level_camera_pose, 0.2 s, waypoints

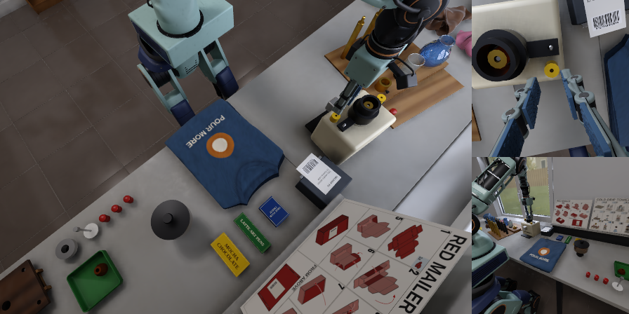R 269 530 355, 0 100 -1, -73 -1 -68, 32. Base. Camera 759, -4 93 36, 100 4 0
R567632339500600499427499432032 B500500500

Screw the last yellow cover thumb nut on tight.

R567636338500600499427499432032
